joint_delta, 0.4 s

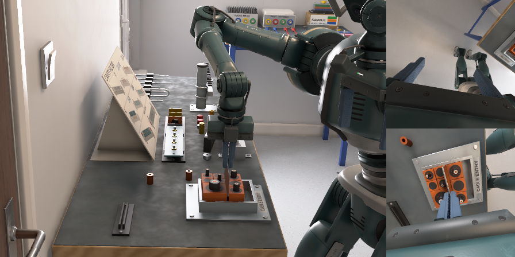R joints 109 34 -113 123 -82 75 14, 347 -121 118, -2 -7 -100, -94 34 0, 2. L joints 6 121 26 123 -47 97 -138, 283 306 346, 0 0 -100, 0 -100 0, 110. Torso joints 415. Base. Camera 931 1109 696, -35 -87 -34, -93 36 3

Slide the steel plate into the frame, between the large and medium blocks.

R488495493494489495500498
